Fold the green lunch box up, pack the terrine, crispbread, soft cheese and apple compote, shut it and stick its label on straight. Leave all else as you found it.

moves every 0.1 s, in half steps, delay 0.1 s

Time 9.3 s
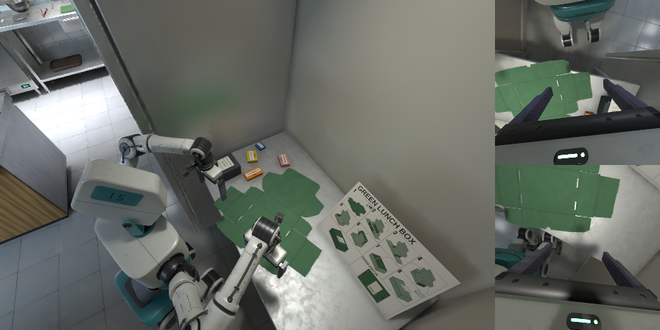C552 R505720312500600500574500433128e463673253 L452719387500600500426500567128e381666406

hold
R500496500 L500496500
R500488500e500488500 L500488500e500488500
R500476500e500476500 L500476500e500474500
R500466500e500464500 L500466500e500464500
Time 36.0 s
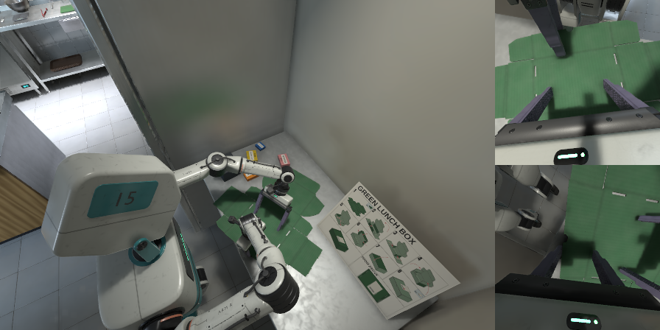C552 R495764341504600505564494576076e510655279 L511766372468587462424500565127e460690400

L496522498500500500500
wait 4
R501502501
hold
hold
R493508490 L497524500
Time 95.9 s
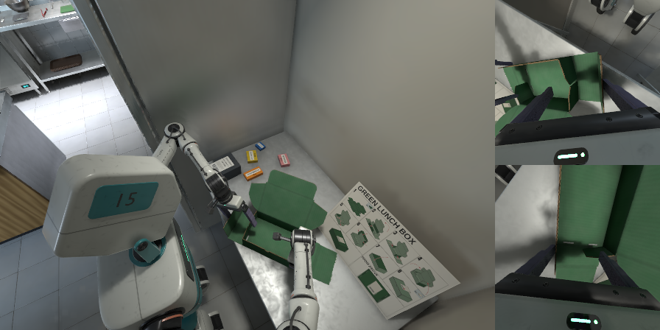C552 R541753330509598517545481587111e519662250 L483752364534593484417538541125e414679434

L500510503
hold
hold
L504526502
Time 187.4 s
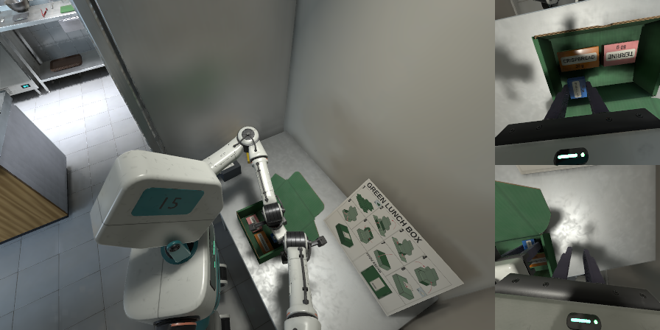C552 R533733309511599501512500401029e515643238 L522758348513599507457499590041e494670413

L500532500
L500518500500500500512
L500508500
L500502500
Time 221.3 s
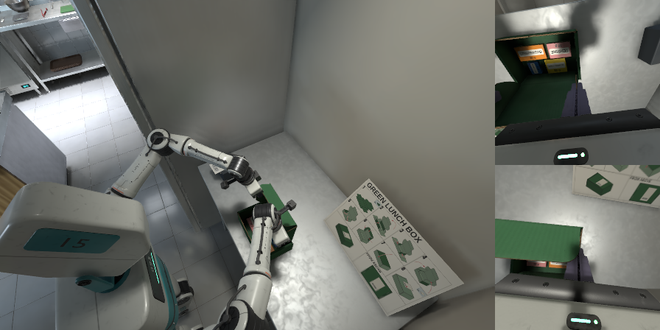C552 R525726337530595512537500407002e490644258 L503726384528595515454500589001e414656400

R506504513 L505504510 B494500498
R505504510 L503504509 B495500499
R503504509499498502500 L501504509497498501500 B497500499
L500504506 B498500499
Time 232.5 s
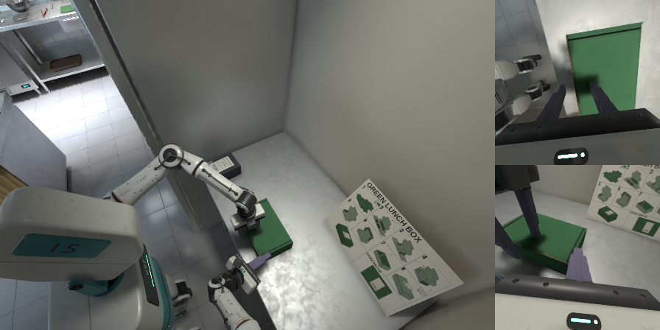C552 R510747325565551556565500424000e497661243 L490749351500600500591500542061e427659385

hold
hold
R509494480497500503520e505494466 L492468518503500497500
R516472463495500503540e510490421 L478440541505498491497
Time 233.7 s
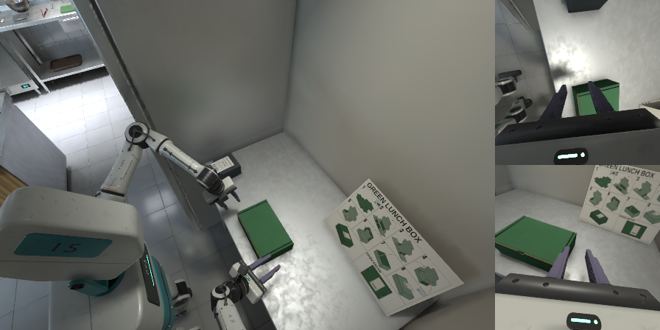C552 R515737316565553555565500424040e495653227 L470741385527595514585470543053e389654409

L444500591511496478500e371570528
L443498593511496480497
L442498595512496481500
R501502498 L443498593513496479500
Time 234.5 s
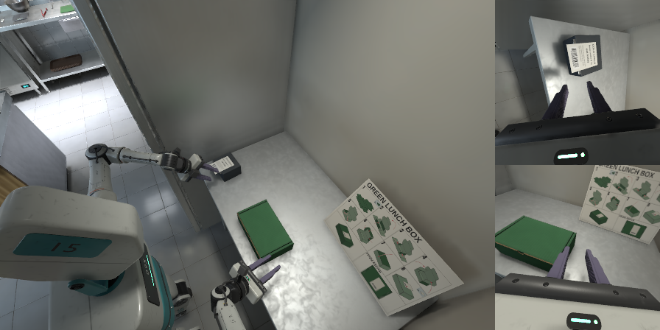C552 R515737316565553555565499424040e495653227 L445740425554578531567437539047e334685409

L466498552508498488500
L488500517
L501500503500498500500
hold
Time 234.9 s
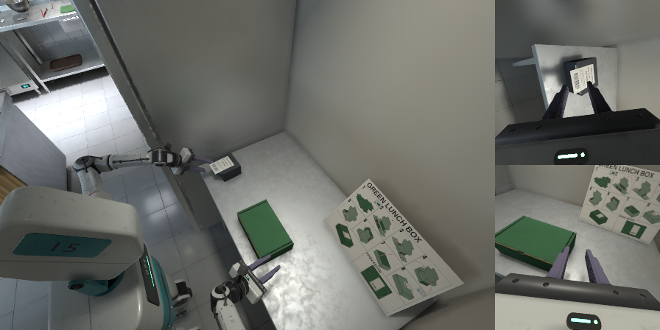C552 R515737316565553554565499424040e495653227 L438739437561571536561429536047e323691401

hold
L518520510
L536540520
L535544522
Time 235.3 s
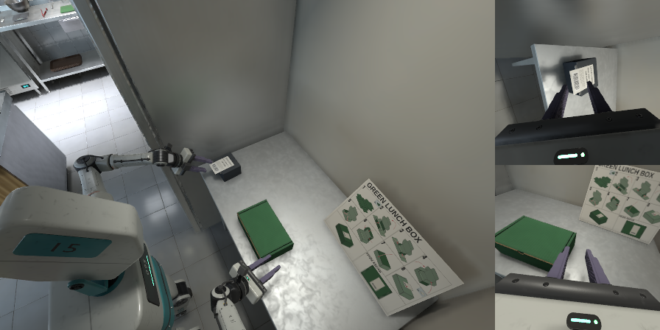C552 R514737316565553554565499424040e495653227 L439741438561571537560429537047e324690403

L526534517
L516518509
L507508504
hold
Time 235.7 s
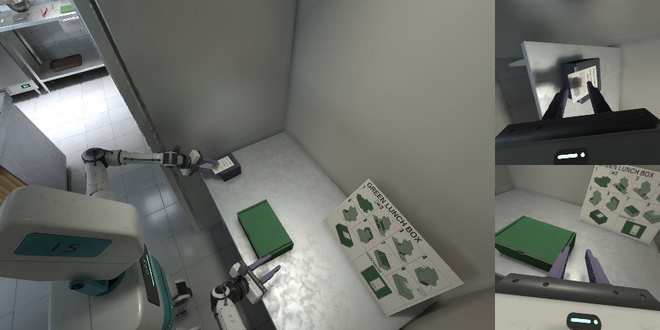C552 R515737316565553554565499424040e495653227 L446748442560571537561429537047e332686408

hold
L500500500500500500472
hold
hold
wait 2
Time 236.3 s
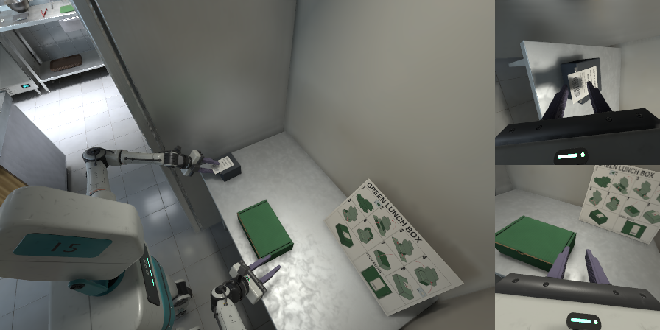C552 R515737316565553554565499424040e495653227 L446749442560571537561429537047e332686408

hold
L500500500500500500480
hold
hold
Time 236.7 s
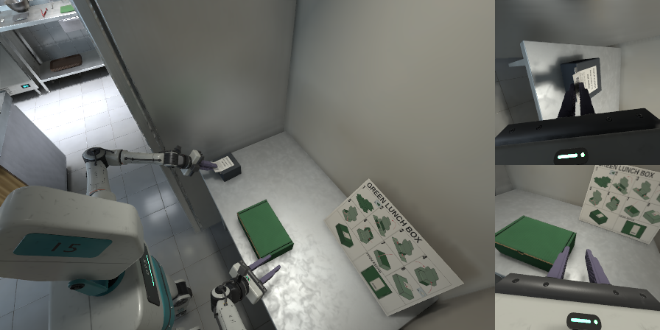C552 R515737316565553554565499424040e495653227 L447747443562569537559428536001e332686408

L493518496
R499500502 L495514496
L495502496
L496486499
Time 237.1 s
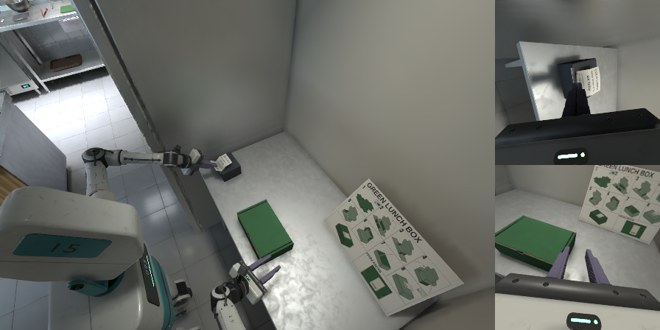C552 R515737316565553554565499424040e495653227 L447747442562569538559428536000e332686408

L502464501
L509446505
L515436507
L520430511
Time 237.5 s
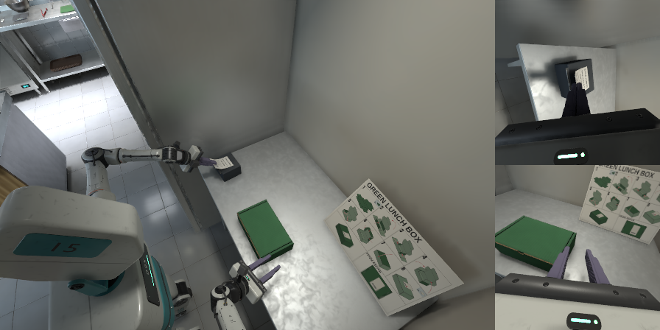C552 R514737316565553554565499424040e495653227 L447740443560571537560429537000e332685408

L522422516
L522424516
L516452509
hold
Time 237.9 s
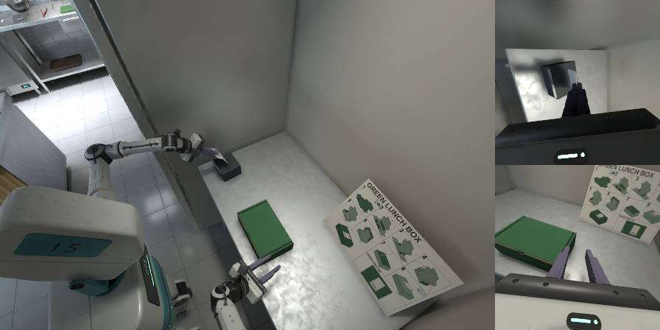C552 R515737316565553554565499424040e495653227 L452723446560571537561430537000e337682410

hold
hold
hold
L500500500
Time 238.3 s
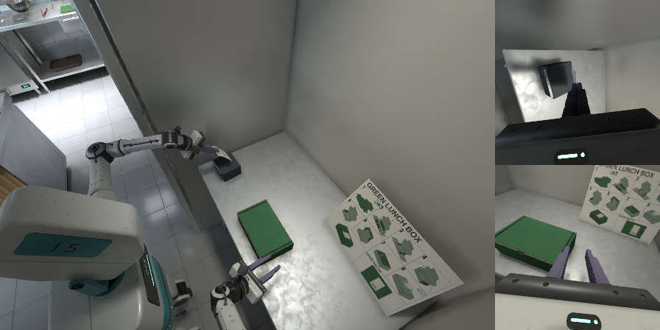C552 R514737316565553554565499424040e495653227 L452721446560571537561429537000e338681411

L511500478
L533502441
L550504415500502500500
L557504407500504500500
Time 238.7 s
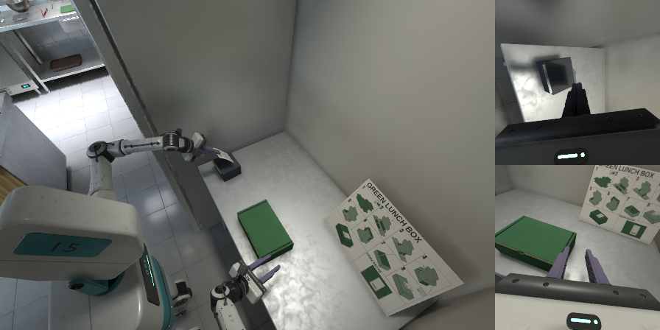C552 R514737316565553554565499424040e495653227 L456721440560571537561429537000e340680412

L555504406500504500500
L555504406500504500500e569462514
L555504408
L555504408500504500500
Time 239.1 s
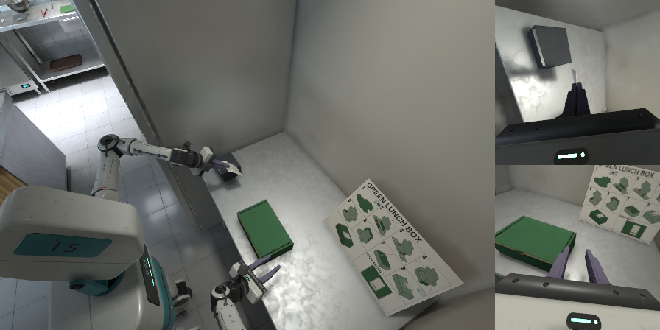C552 R515737316565553554565499424040e495653227 L468722419561571535562429535000e354673415

L553506408
L553504408498504499500
L555504406498504499500
L555504408500504500500e602472476
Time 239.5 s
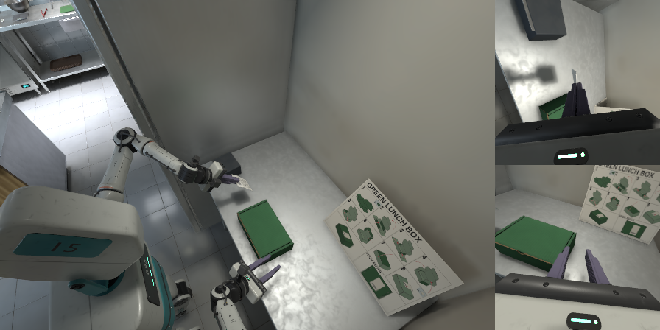C552 R515737316565553554565499424040e495653227 L480723399562571534562429534000e375667415

L555504408500504500500e603474468
L555504408e598482464
L555504408498504499500e594486455
L555504408500504500500
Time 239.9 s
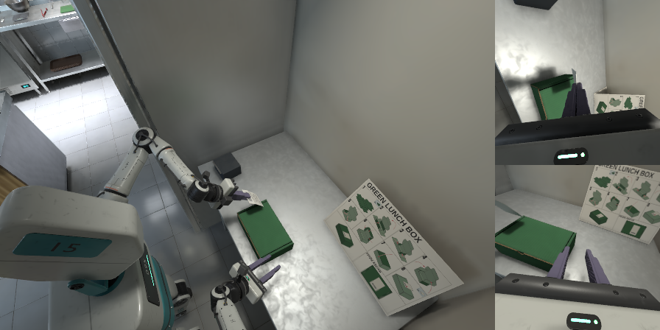C552 R515737316565553554565499424040e495653228 L492724378563571532563429532000e398662409

L553504408500504500500
L553504408500504500500
L542502429
L519502466
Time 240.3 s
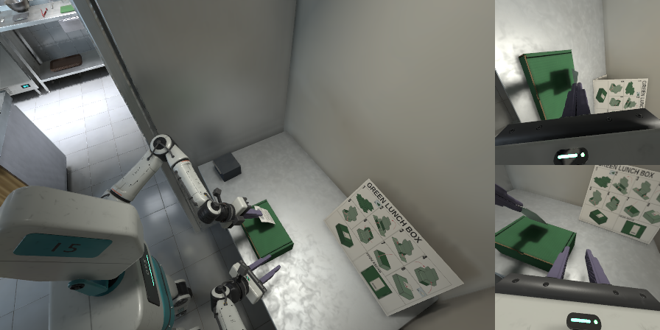C552 R515737316565553554564499424040e495653227 L504725358563571531564430531000e418661396

L504498495499502497500
hold
hold
hold
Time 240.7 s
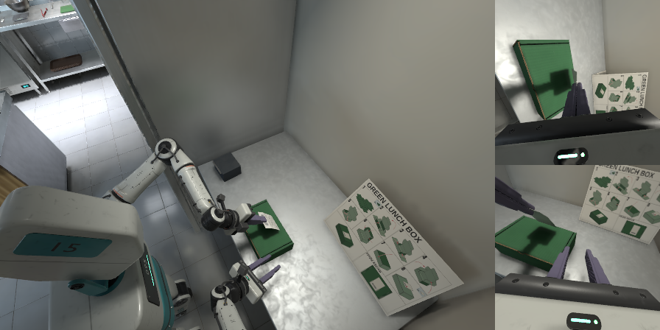C552 R514737316565553554565499424040e495653227 L507725354564571530564429530000e421661393

L500522494500498500500
L500542487
L490550486500498500500e516518490
L479548487
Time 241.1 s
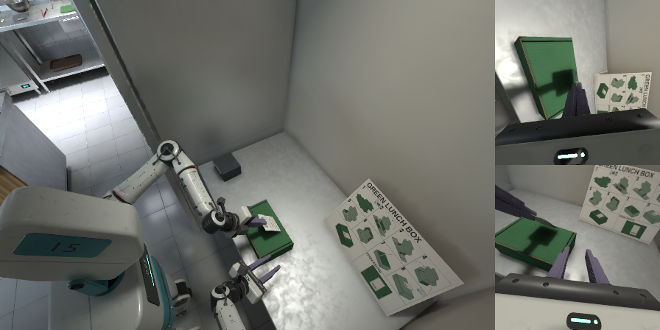C552 R514737316565553554565499424040e495653227 L507730352564571531564429531000e423664392

L475544488
L480536491
L491522495
hold
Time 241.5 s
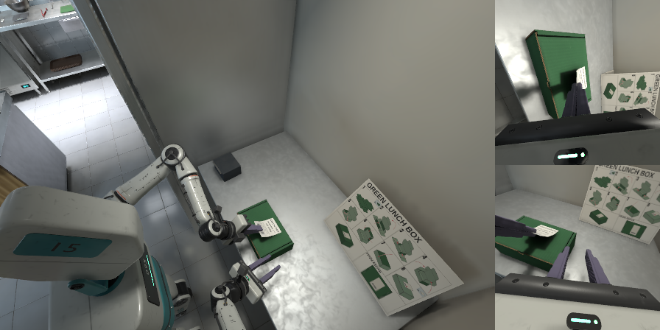C552 R515737316565553554565499424040e495653227 L502739350564571531563429531000e425668391

L500500500
hold
L498500499
L490510497500502500500
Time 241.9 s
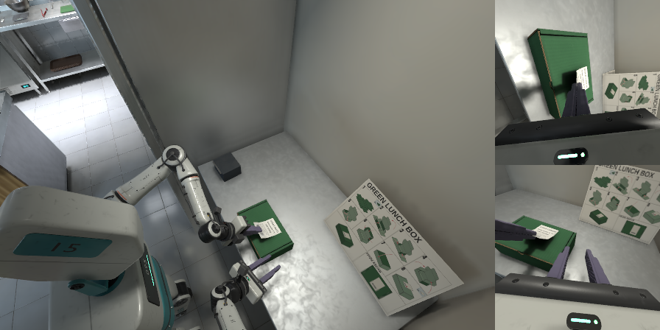C552 R515737316565553554565499424040e495653227 L502740350564571531563429531000e425668391

L485518495500504500510
L489514496
L496506499
hold
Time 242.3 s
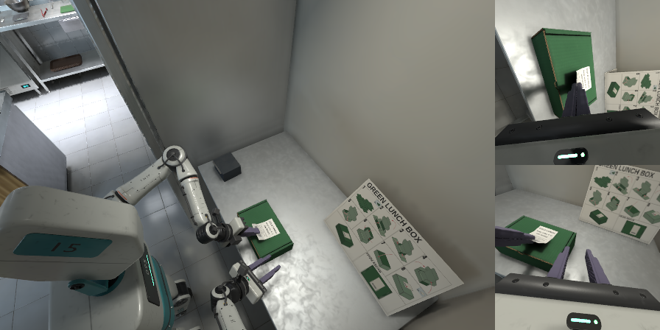C552 R515737316565553554565499424040e495653227 L500743349564571530564429530000e425670392

hold
hold
L500498500499500504510
L505496504493500517500
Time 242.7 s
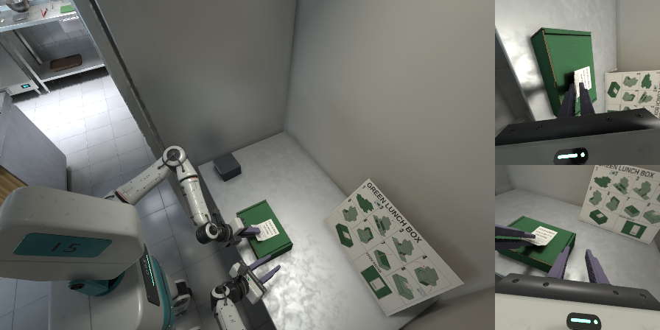C552 R515737316565553554565499424040e495653227 L500743349564571530564429530010e425670392

L511494506486500529512
L511496506485500535500
L509498505484500537510
L508502502482500536500
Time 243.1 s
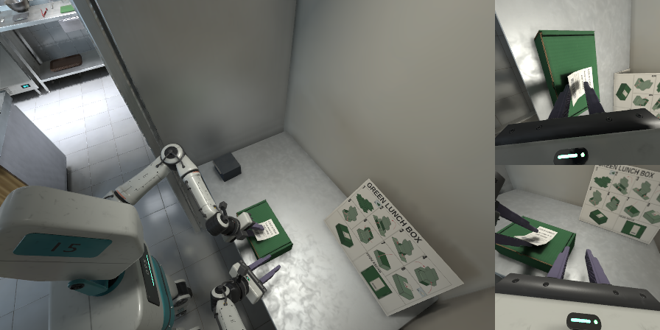C552 R515737316565553554565499424040e495653227 L501742350549584524576445535032e424668392

L508504502483500534508
L506506502483500534500
L504508501484500537500
L500510500484500537500e531514462
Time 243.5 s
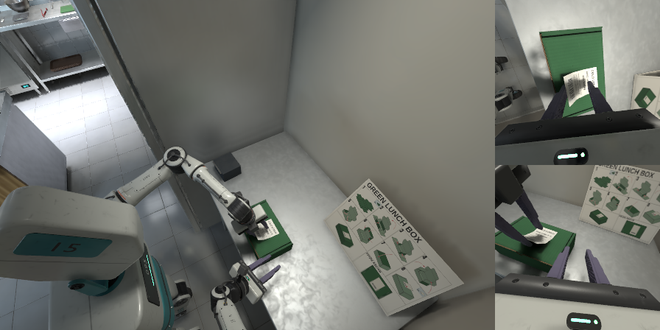C552 R515737316565553554565499424040e495653227 L503743350524596511587473541050e428669388

L498512499483500534500
L496510499485500535500
L494508498485500533500
L498506499492500518500
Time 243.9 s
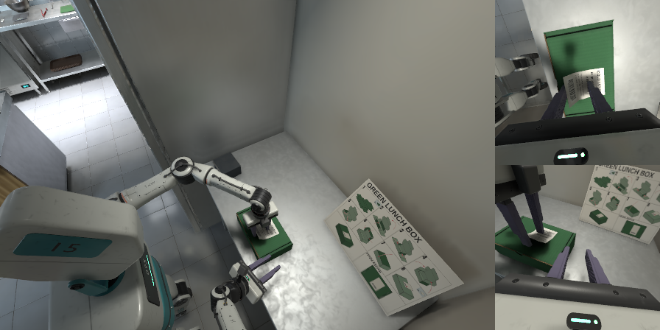C552 R514737316565553554565499424040e495653227 L502745350496600498591504542050e435674378

L499504502498500506500
hold
hold
hold
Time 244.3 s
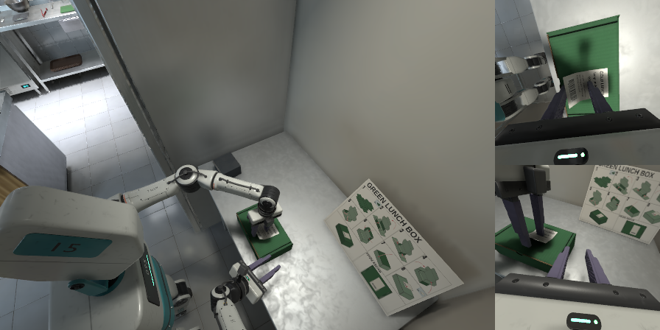C552 R514737316565553554565499424040e495653227 L502746350487599494590515541050e438677373

hold
L500506500
L500512500
L500514500
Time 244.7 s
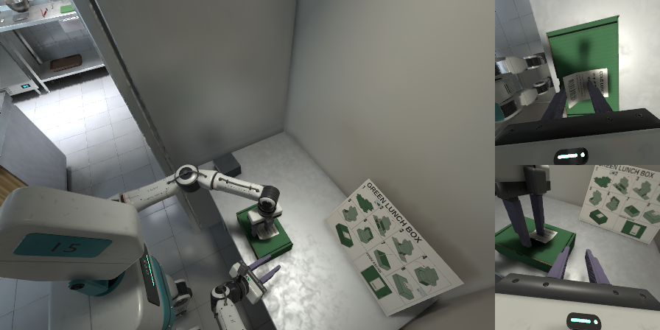C552 R515737316565553554565499424040e495653227 L502746350487599494590514542050e438677373

L500512500
hold
hold
hold
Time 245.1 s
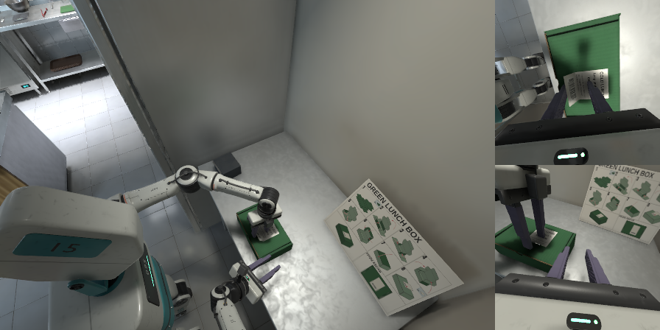C552 R514737316565553554565499424040e495653227 L502748350488599495590514542050e438678373

L500496500
L500488500500500500507
L498484499
L494486498
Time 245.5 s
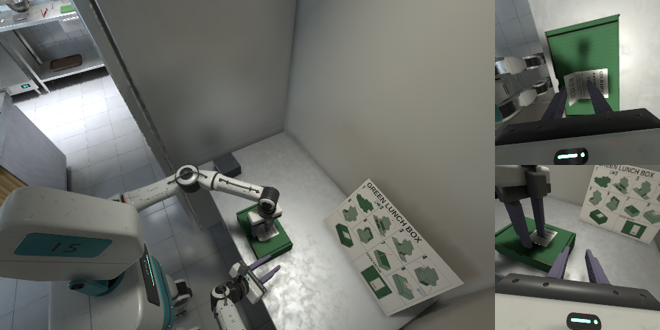C552 R515738316565553554565499424040e495653227 L502747350488599495590513542050e438677374

L489490494
L487492494501500498500
L502492501505498485500
L520492509510496474500e479474531
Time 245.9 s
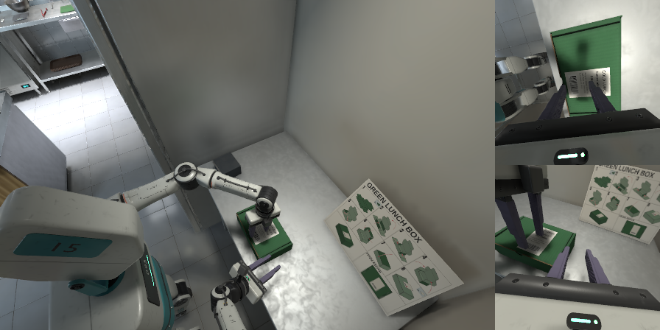C552 R515737316565553554565499424040e495653227 L500745349488599495590513542057e437676376

L526500510508496482500e493484510
L524508510504498495500
L517514507
L509514505
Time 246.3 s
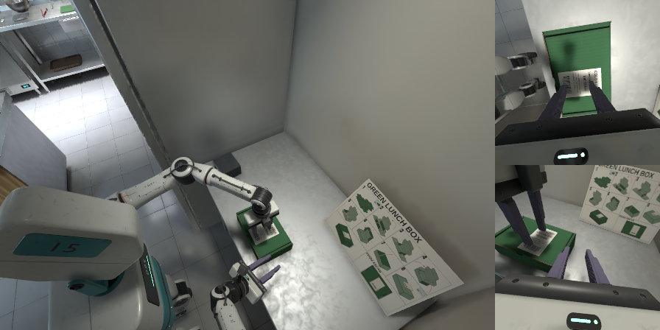C552 R514737316565553554565499424040e495653227 L505744351501600500590499544057e435673379

L503514503
L500516500
L500518500
L500516500
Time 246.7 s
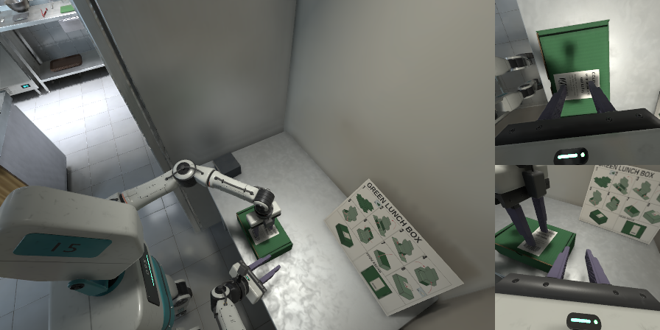C552 R515737316565553554565499424040e495653227 L506748352501600501590499544057e436675378

L500510500
L500504500
L500494500
L500484500
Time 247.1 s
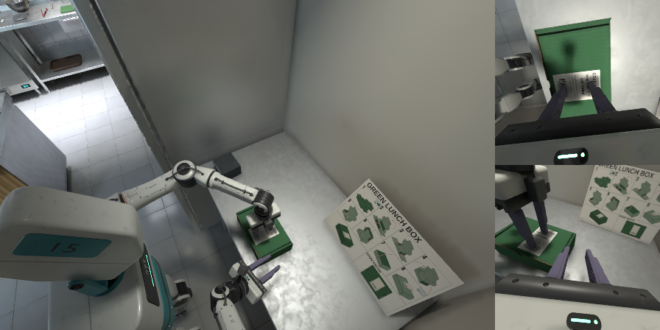C552 R514737316565553554565499424040e495653227 L506749352501600501590499544056e436676378

L502476501
L506478502
L518488508
L529498514
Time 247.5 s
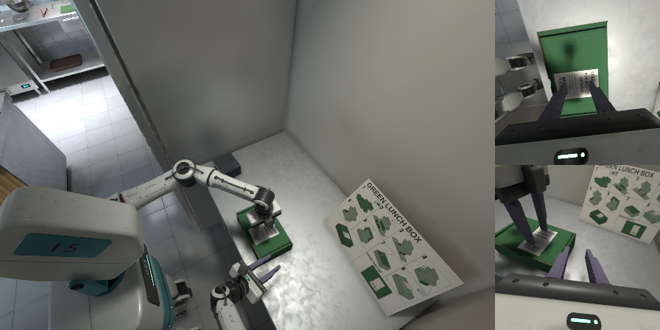C552 R514737316565553554565499424040e495653227 L507745352501600501590499544057e436674377

L522506511
L509512505
L504514501
L502516501
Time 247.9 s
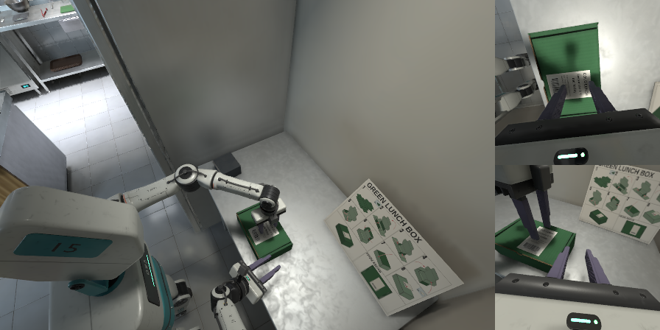C552 R515737316565553554565499424040e495653227 L511746354500600500590500544057e438676373

L500518500
L500516500
hold
hold
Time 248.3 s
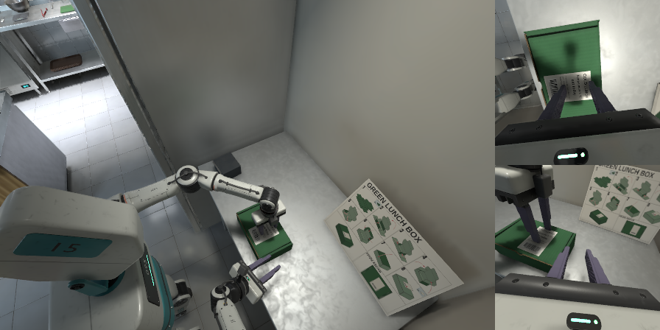C552 R514737316565553554565499424040e495653227 L511749354501600501590499544056e438677373

L500496500
L500484500
L502476501
L502474501
